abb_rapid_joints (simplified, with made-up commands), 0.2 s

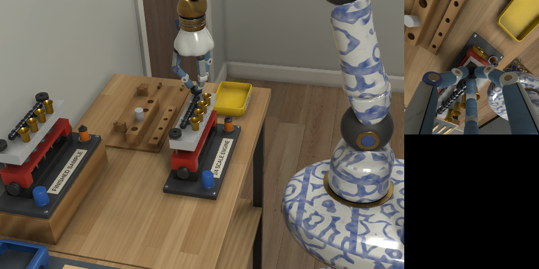R joints -5 8 -15 97 2 75 162, 461 -57 160, 1 0 -100, -99 -13 -1, 13, tips 0 -15 147, 12 7 146, -12 6 146. Torso joints 428. Base. Camera 105 1057 872, 24 -77 -60, -96 -26 -5
MoveAbsJ [-5.1,8.0,-14.8,96.9,2.2,75.1,162.3], v10, fine, tool0;
g_MoveTo 12.5;
Set_thumb [0.0,-14.7,146.8];
Set_index [12.3,7.0,146.1];
Set_middle [-12.4,6.4,146.0];
Set_torso [428.5];
Set_base [0.0,0.0,0.0];

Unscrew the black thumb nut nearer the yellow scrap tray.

MoveAbsJ [-3.6,8.5,-12.8,97.1,1.7,74.7,138.9], v40, fine, tool0;
g_MoveTo 13.0;
Set_thumb [0.0,-15.1,146.9];
Set_index [12.6,7.2,146.7];
Set_middle [-12.4,7.4,147.0];
Set_base [0.0,0.1,0.0];
